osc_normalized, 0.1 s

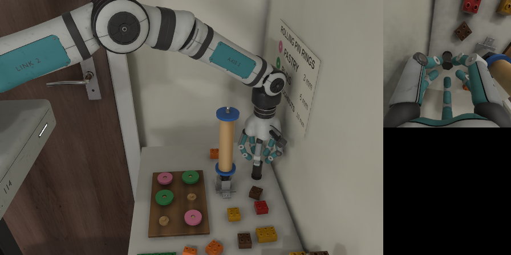R 710 256 825, 0 0 -100, -79 61 0, 40, tips 0 -28 146, 27 -8 146, 16 22 147, -16 23 146, -27 -9 147. Base. Camera 506 -479 1444, 1 82 -57, 100 -3 -3

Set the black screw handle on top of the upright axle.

[0.000, -0.001, -0.055, -0.001, 0.002, -0.005, 0.49, 0.000, 0.000, 0.000, 0.000, 0.000, 0.000, 0.000, 0.000, 0.000, 0.000, 0.000, 0.000, 0.000, 0.000, 0.000, 0.000, 0.000, 0.000]
